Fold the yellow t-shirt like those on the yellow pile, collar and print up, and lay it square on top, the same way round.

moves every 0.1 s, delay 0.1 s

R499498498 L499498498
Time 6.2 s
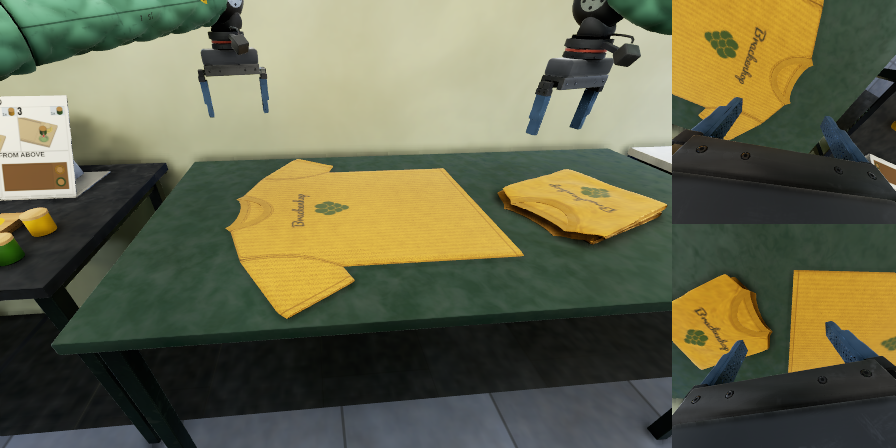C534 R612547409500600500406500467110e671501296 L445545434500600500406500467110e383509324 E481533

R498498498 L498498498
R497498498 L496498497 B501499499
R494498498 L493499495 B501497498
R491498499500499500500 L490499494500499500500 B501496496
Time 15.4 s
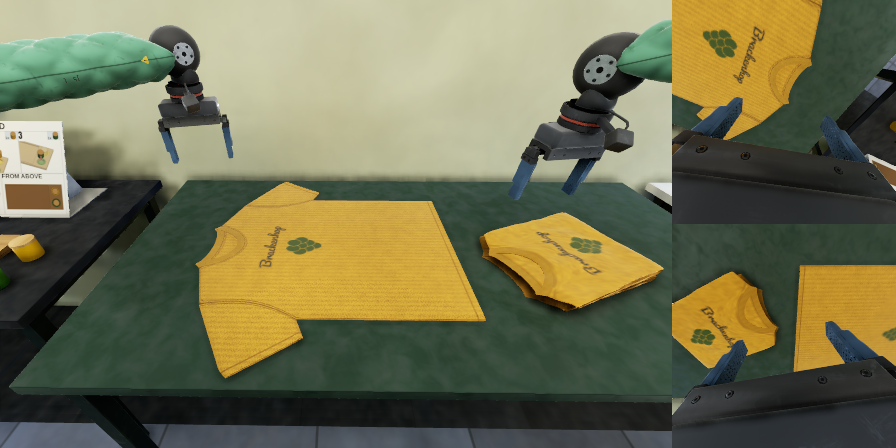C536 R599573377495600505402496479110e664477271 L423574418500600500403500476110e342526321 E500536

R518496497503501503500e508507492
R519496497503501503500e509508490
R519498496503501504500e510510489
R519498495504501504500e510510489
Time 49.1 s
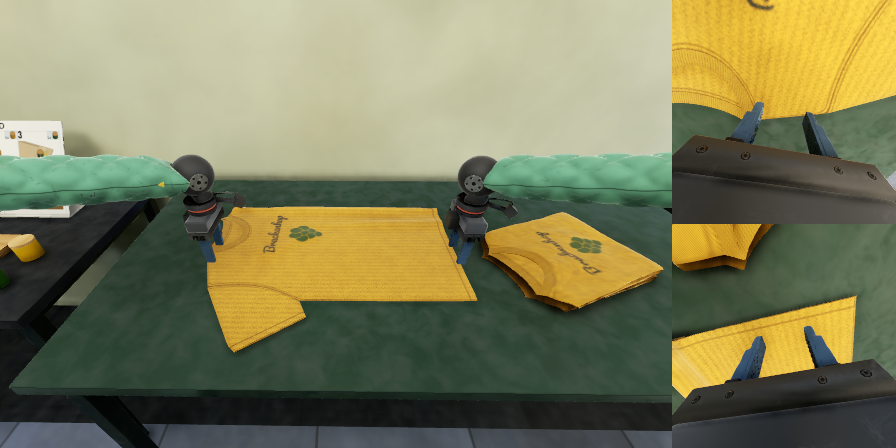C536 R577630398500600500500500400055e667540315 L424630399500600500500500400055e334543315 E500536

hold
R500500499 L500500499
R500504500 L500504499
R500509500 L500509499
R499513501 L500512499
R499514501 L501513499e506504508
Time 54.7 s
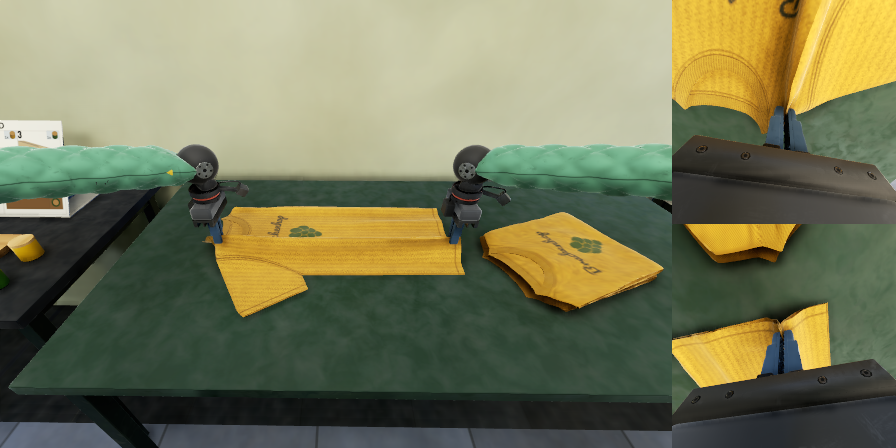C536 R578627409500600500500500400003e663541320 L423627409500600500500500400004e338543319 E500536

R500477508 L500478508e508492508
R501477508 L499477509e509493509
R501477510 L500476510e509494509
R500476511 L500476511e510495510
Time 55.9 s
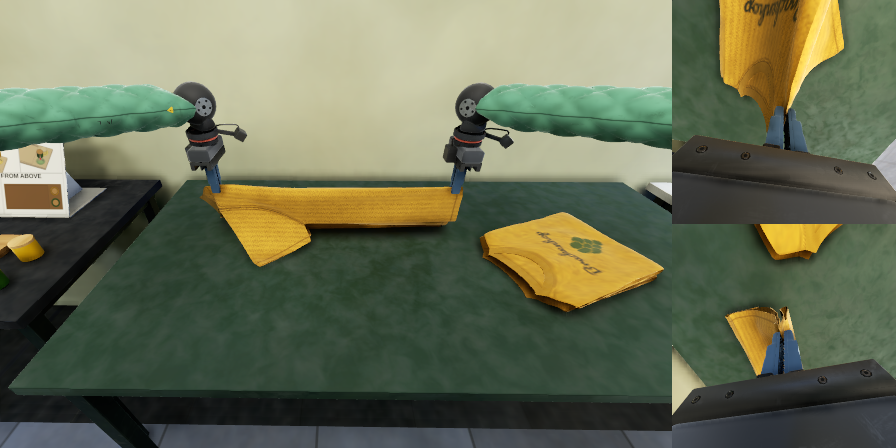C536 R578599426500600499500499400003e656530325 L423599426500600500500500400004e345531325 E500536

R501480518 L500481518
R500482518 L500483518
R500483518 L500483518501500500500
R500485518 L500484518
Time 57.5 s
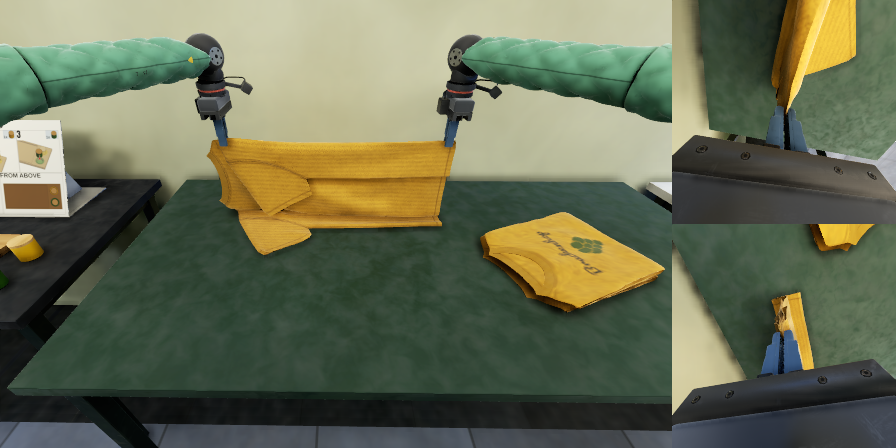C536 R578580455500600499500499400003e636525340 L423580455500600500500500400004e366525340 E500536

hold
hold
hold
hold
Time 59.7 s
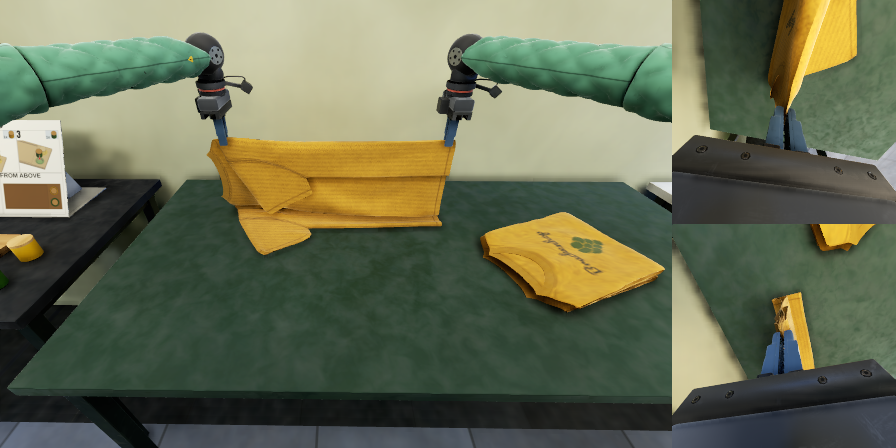C536 R578580455500600500500500400003e635525340 L423580455500600500500500400004e366525340 E500536

R500499513e477506516 L500499513
R500501513e477505515 L500501513
R500503508 L499503508
R501508499 L499508499
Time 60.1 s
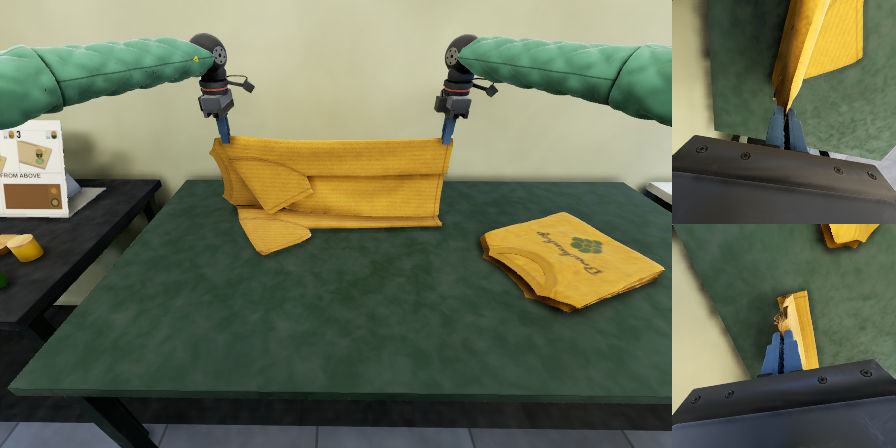C537 R578581460500600499500499400003e631525343 L423581460500600500500500400004e370526342 E500536

R500513492 L500513492
R501516489501500500500 L500515489
R501516488 L500515488501500500500
R500514487501500500500 L500514487
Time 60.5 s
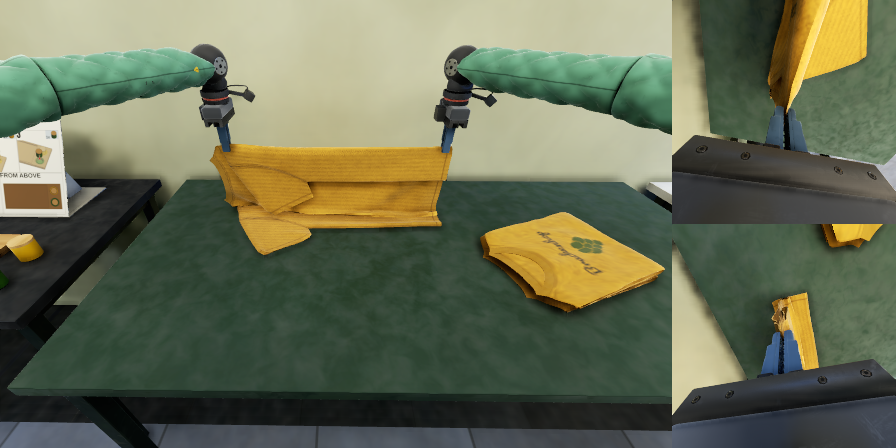C536 R578587458500600501500501400003e633527342 L423587458500600501500501400004e368528342 E500536

R500513485501500500500 L500513485501500500500
R500512483502500500500e505507499 L499513483501500500500
R500512482e505506498 L500512482501500500500
R500512482502500500500 L500513483502500500500
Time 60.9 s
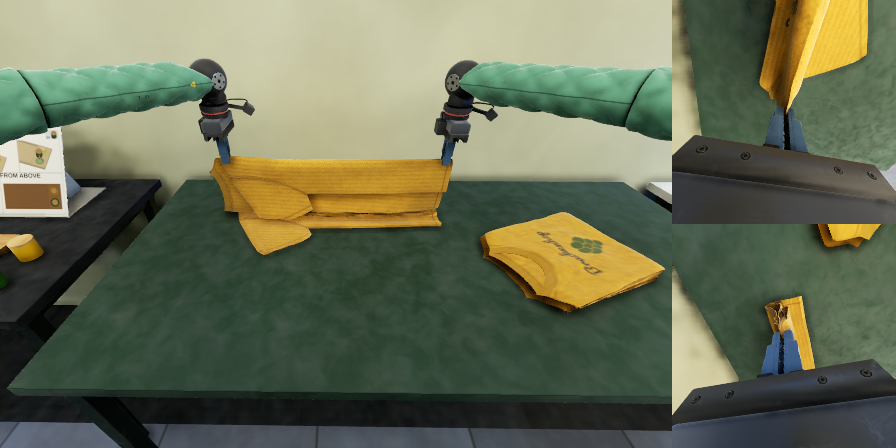C536 R578594451500600503500503400003e639529338 L423593452500600502500502400004e362530338 E500536

R500514483502500500500 L500514483502500500500
R500515484502500500500 L500515484502500500500
R500515484502500500500 L499515484503500500500
R500515484503500500500 L500515483503500500500e494509497
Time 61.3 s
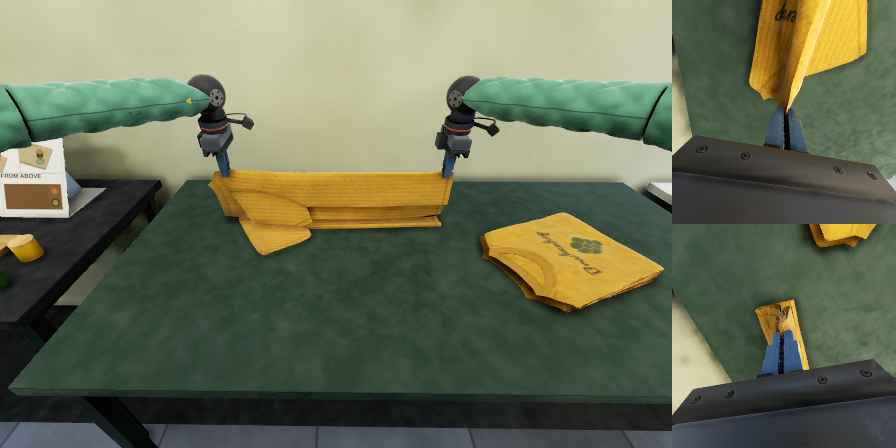C536 R578601445500600506500506400003e645531335 L423600445500600506500506400004e356533335 E500536

R500515483503500500500 L499515483503500500500e495506497
R500516483503500500500e505507497 L500515484503500500500
R501515484503500500500 L499514484503500500500
R500514484503500500500 L500515484503500500500
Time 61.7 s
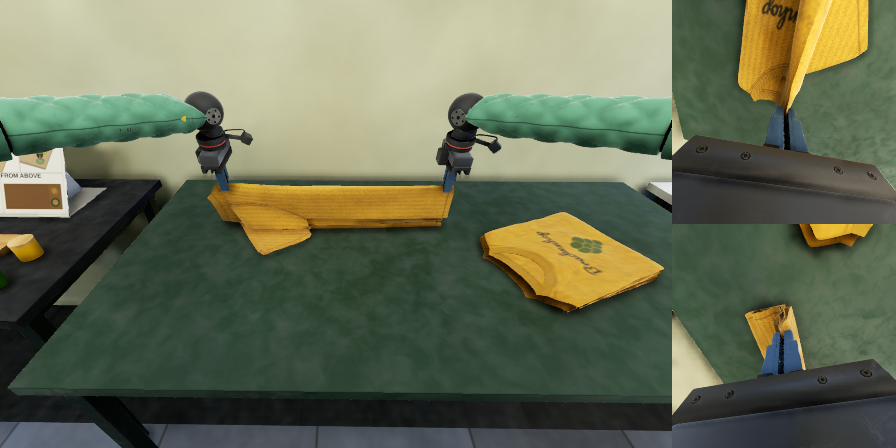C536 R578608438500599510500510401003e651533330 L423607439500599511500511401004e350534330 E500536

R500515484503500500500 L500515484503500500500
R500515484503500500500 L500514484503500500500
R500513484503500500500 L500513484504501500500
R501512485504500500500 L500513484504500500500
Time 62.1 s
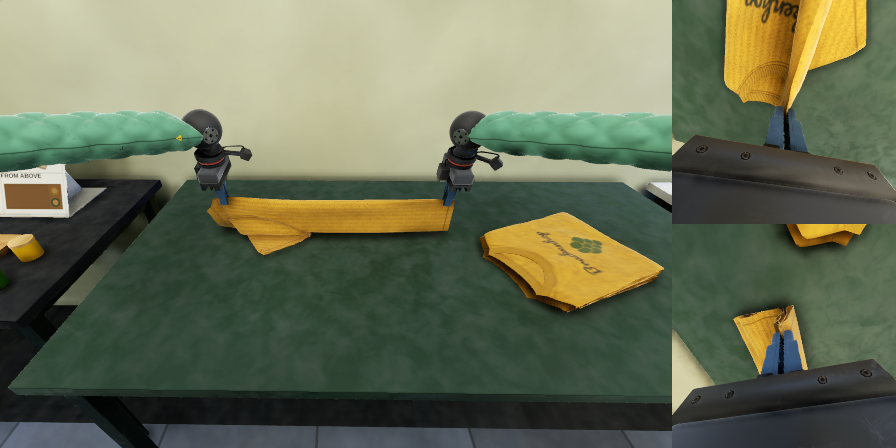C536 R578615432500599515500515401003e656536326 L423614432500599515500515401004e345537326 E500536

R500512485505500500500 L500513485504500500500
R500512485505500500500e505506496 L500512486505500500500
R500511485505500500500e505506496 L499511486505500499500
R500510486505500500500e505508496 L499511485505500500500
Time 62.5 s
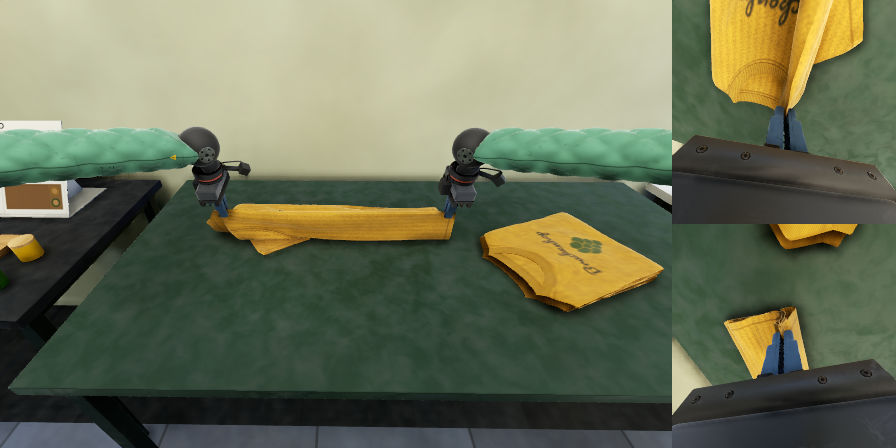C536 R578620426500598521500521402003e660538322 L423620426500598522500522402004e341540322 E500536

R500511486505500500500e505509496 L499510486505500500500
R500510487505500500500e504508497 L500509487505500500500
R500509487505500500500e503505497 L501509487504500500500
R501509487504500500500 L500510487504500500500
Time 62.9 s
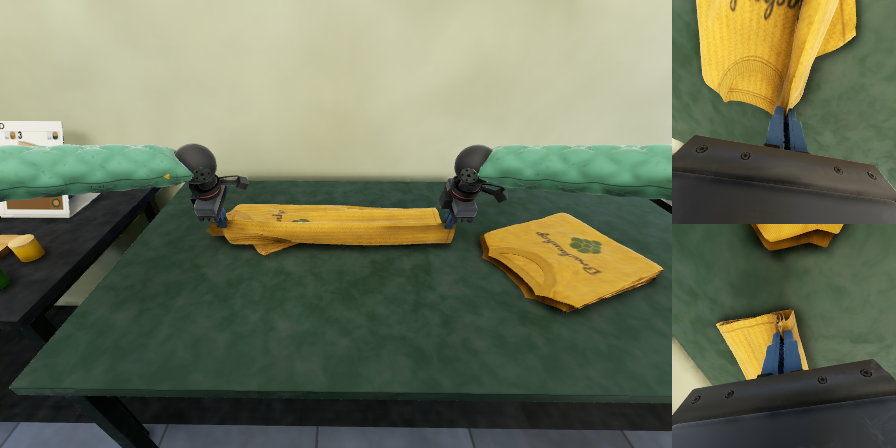C536 R578626421500596529500529404003e664541318 L423625421500596529500529404004e337542318 E500535

R500508487504500500500 L500508487505500500500
R500507487504500500500 L500507487505500500500
R500507487505500500500 L499508487504500500500
R500507488505500500500 L500507488504500500500e498503498
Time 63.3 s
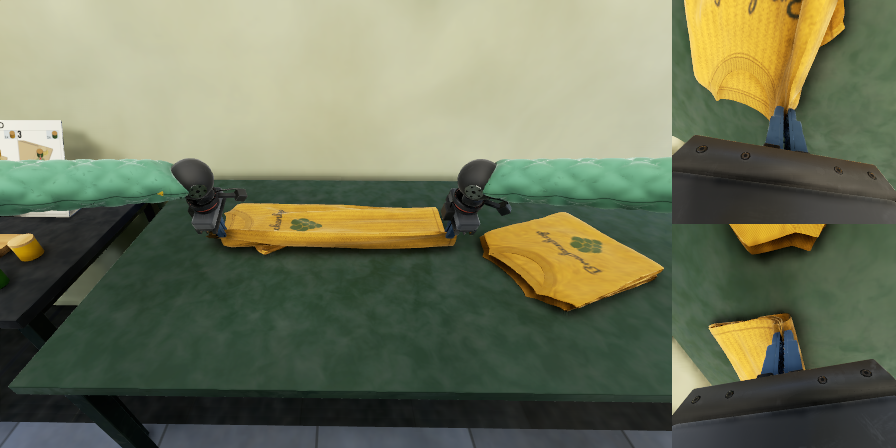C536 R578629416500594534500534406003e667542315 L423629416500594535500535406004e333544314 E500536

R500506489504500500500 L501506489504500500500
R500505490503500500500 L500505490504500500500
R500505489504500500500 L500506489504500500500
R499505489504500500500 L500504489504500500500
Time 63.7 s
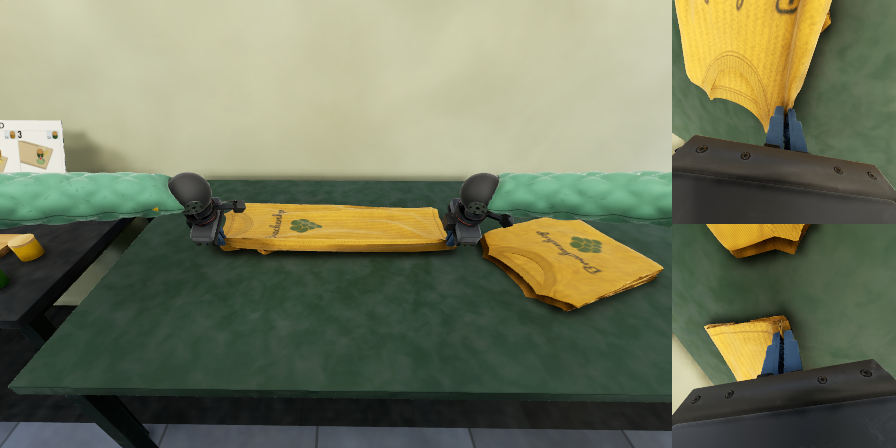C536 R578632411500592539500539408003e670544312 L423632412500592540500540408004e331545311 E500536

R499504490503500500500 L500503490503500500500
R500504491503500500500 L500504491503500500500
R500503492503500500500 L500504492503500500500
R501503492503500500500 L500504492503500500500
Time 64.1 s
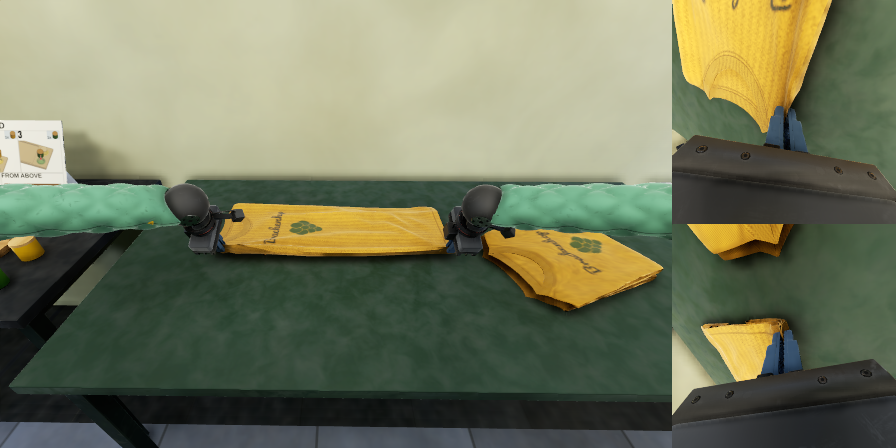C536 R577634408500590544500544410003e672546309 L423634408500590544500544410004e329547308 E500536

R500502493502500500500 L500502493
R500501495 L500500495501500500500
hold
L500499499
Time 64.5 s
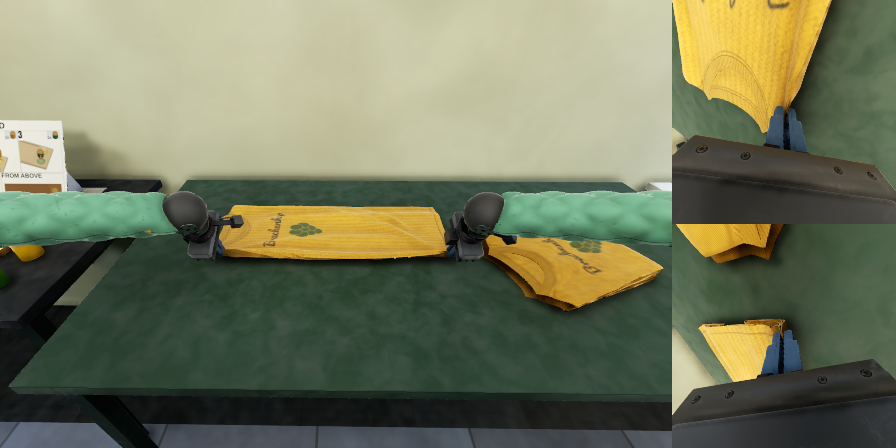C536 R577636406500589546500546411003e673547308 L423635406500589546500546411004e327549307 E500536

R500499499
hold
hold
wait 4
R500498499501500500527 L500498499501500500526
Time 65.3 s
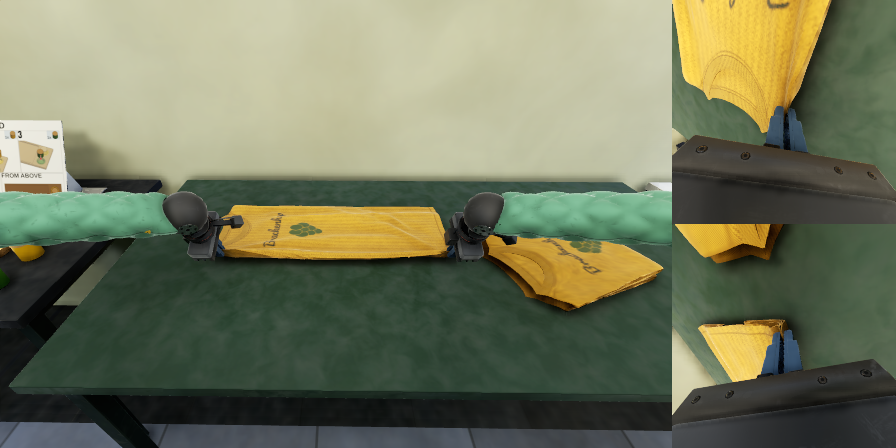C536 R577636406500589546500546411003e673548308 L423635406500589546500546411004e327549307 E500536

hold
hold
R500499499500500500500
hold
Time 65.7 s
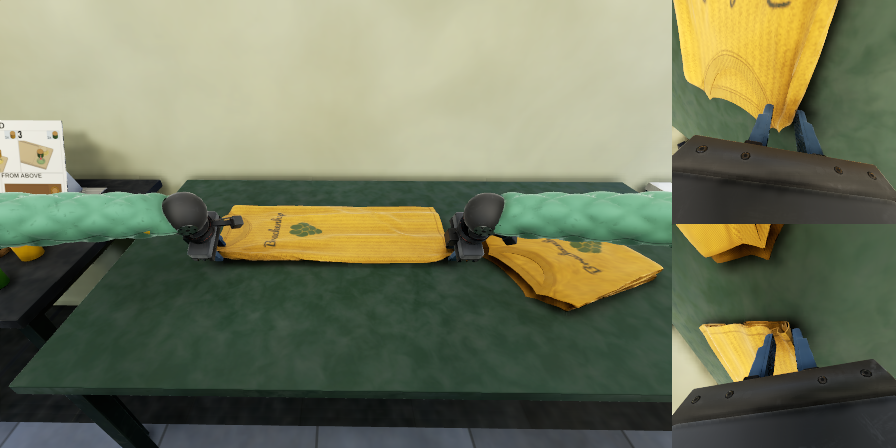C536 R577636406500589546500546411030e674548307 L423635406500588547500547412030e327549307 E500536

hold
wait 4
R500496497 L500496497499500500500
R500491493498500500500e499493502 L500491493498500500500
R500486489497500500500 L500486489497500500500
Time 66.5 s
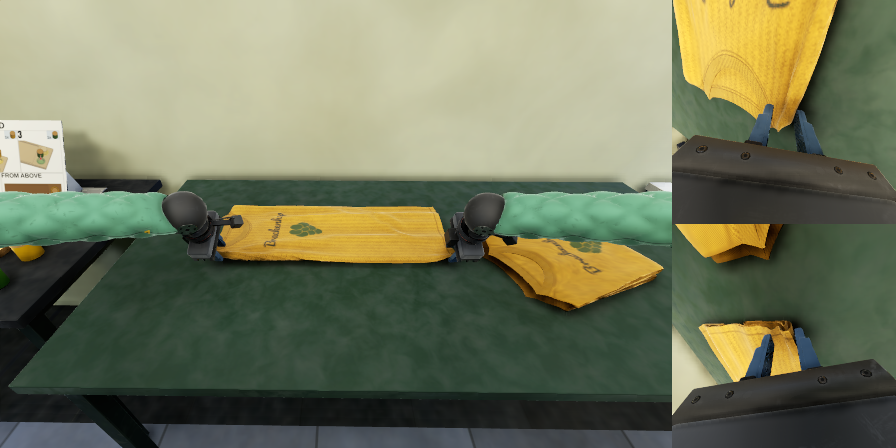C536 R577635405500589546500546411030e674548307 L423635405500589546500546411030e327549306 E500536

R500482487497500500500 L500483487497500500500
R500482489495500500500 L499482489496500500500
R500481494494500500500 L500481493494500500500
R500481497494500500500 L500482497493500500500
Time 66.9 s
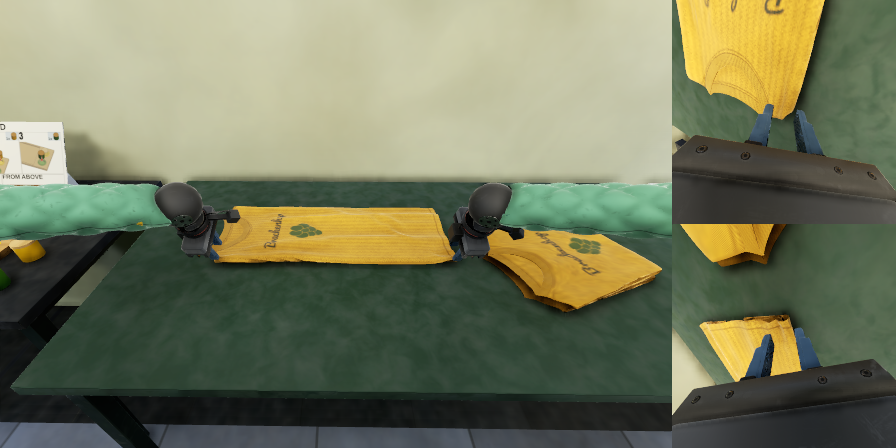C536 R577629401500592540500540408030e675545305 L423629401500591541500541409030e326547304 E500536

R500483498493500500500 L501484498493500500500
R500486498494500500500 L500486498494500500500
R500488499495500500500 L500487499495500500500
R500491499496500500500 L500491499496500500500
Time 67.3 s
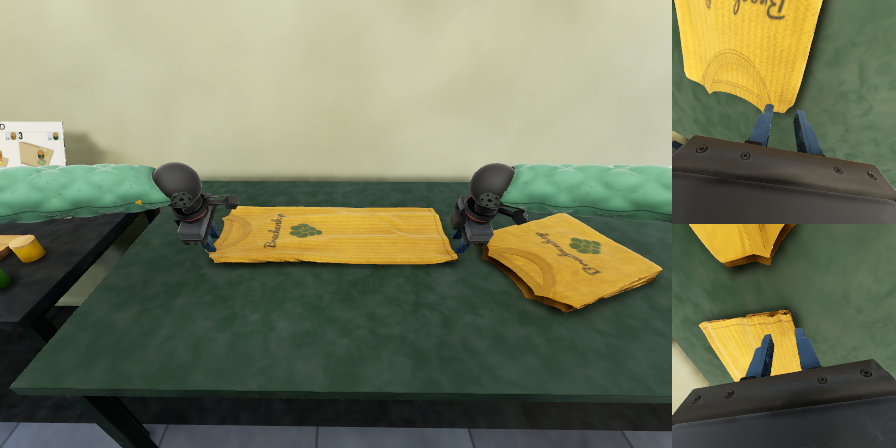C536 R577623400500595532500532405030e674542306 L423623400500595532500532405030e327543305 E500536

hold
hold
hold
hold
R496497499500503500540 L504497503500503500540e508495510
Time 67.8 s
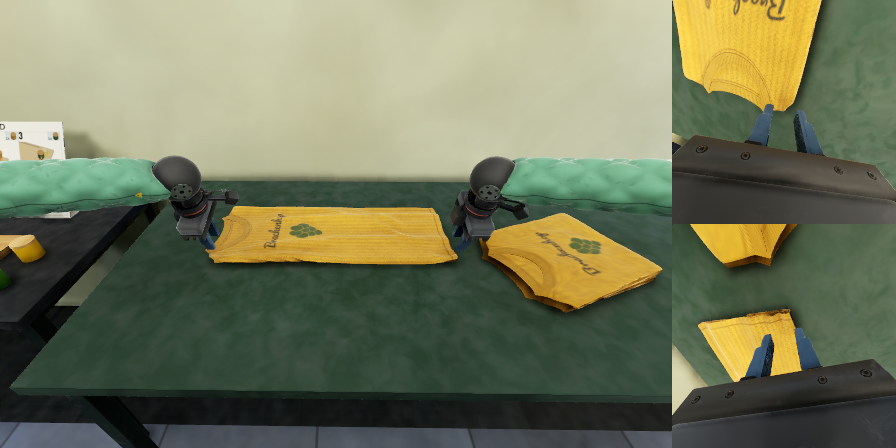C536 R577622400500596529500529404030e674541306 L423621401500596529500529404030e327542306 E500536

R491496499499505501540e490496514 L508495508499505501540e513495516
R488496500497507501540 L510494511498507501540e514497519
R487496500497508501536 L511495512497507501539
R486496500497508501500 L512496513497508501500
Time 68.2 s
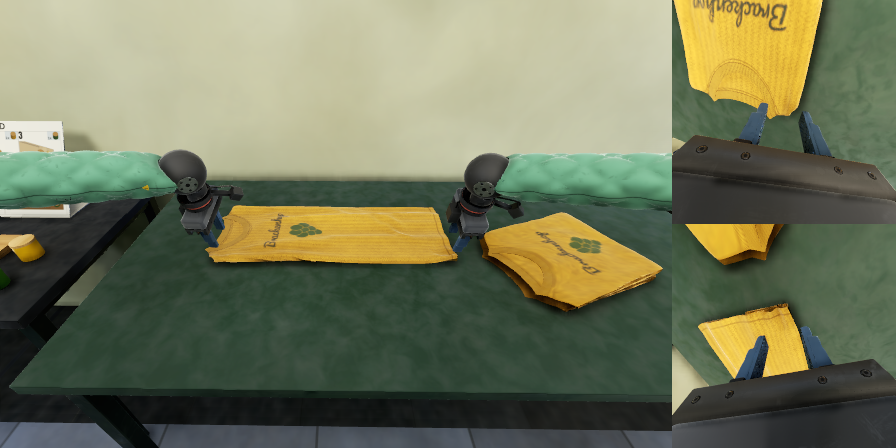C536 R574620401501596527493527404058e671538310 L426620404501596528493528404055e330540309 E500536

R485495500497508501500 L513495513497509501500
R484495500497509502500 L514494514497509502500
R482495499497510502500 L516494515497510502500
R481496499496511502500 L518494516496510502500
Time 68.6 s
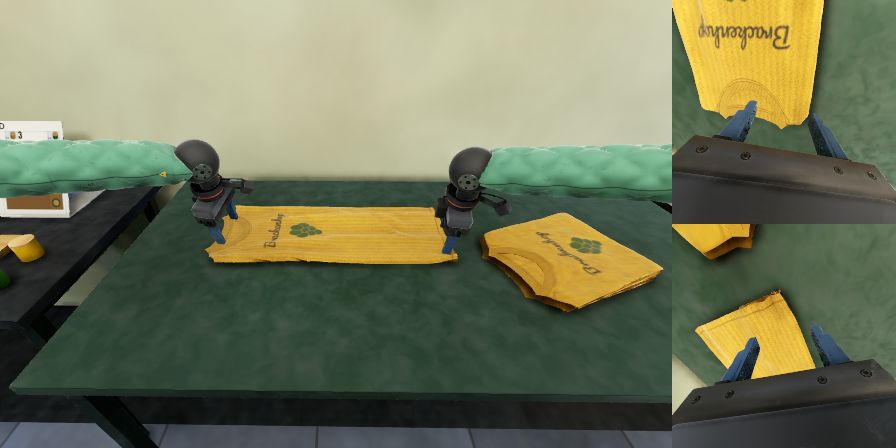C536 R568619401502597522481522404072e667537315 L432619410502597523481523405072e336538316 E500536

R480497500496511501500 L517495516496510501500
R480497500496512502500e479497522 L518496517496512501500
R478496500496512502500 L519496517496513502500e528497527
R477496500495513502500 L521496518496512502500
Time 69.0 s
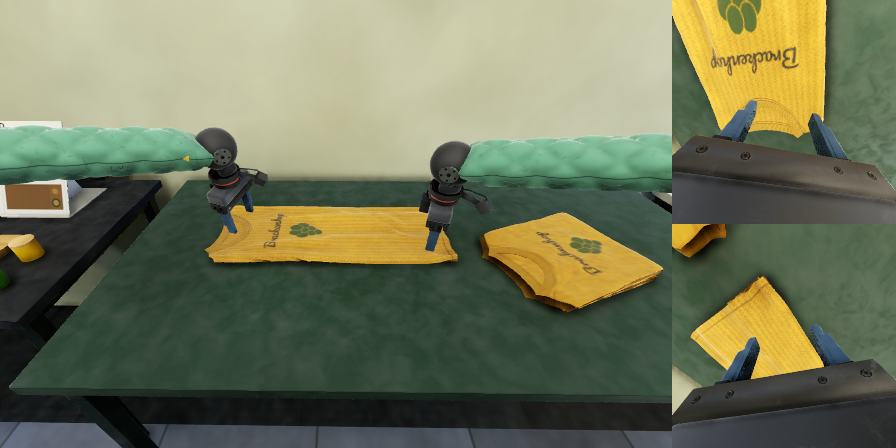C536 R559618401503599516464516408072e660536322 L439617417503599516465516408072e344537325 E500535

R477497500495513502500 L522496518496512502500
R476498500495513502500 L523497518495513502500
R475498500495513502500 L522497518496513502500
R474498500495514502500e477502521 L523497518496514502500
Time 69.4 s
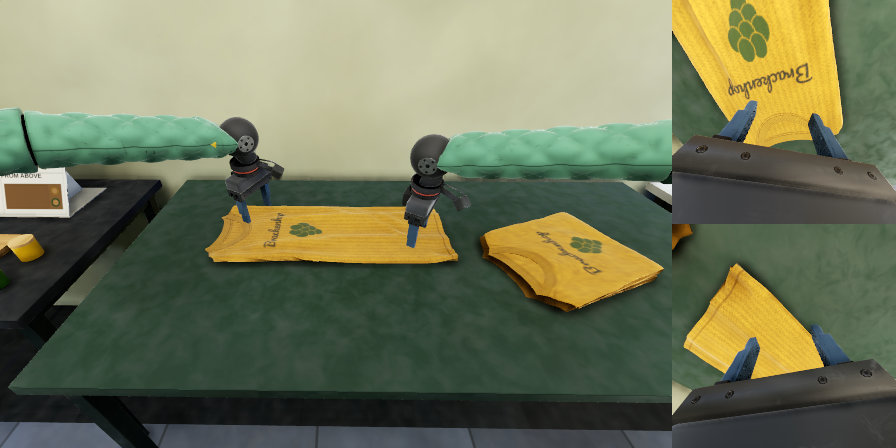C536 R550617401503600508447508416072e652535330 L448616425503600509448509415072e356536335 E500536

R474498500496514502500e477502520 L523498517496514502500
R473498500497514502500e476503520 L525498518496514502500
R474499500498514502500e476504519 L525499518497514502500
R473499501499514501500e475503519 L527499518499514501500
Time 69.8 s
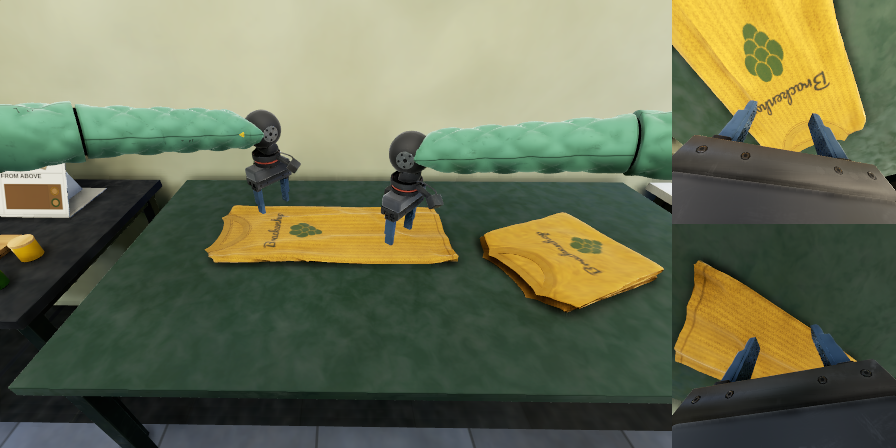C536 R538618401501600501430502429072e644534337 L459616433501600501431502428072e369537345 E500536

R472500501499515500500e474503519 L529500518500515500500
R471501501500515500500e473503519 L529501519500515500500
R471502501500514500500e473504518 L529502519500514500500
R473502502500513500500e474505517 L528502518501513500500
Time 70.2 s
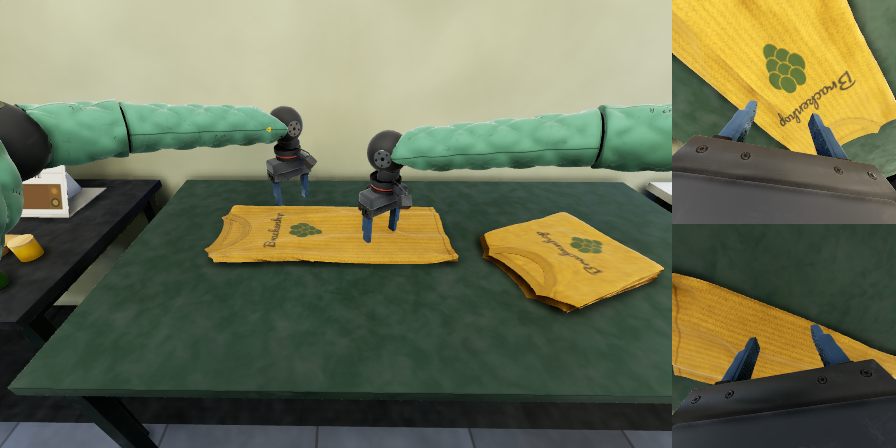C536 R526618402500600500416500446072e634534343 L471617442500600500417500445072e382538352 E500536

R472503501500514500500e473506517 L529504517501514500500
R474503501501513500500e475505515 L527504516501514500500
R476504501501513500500e476507514 L525505514501513500500
R478505501500512500500e477507513 L523505513501512500500
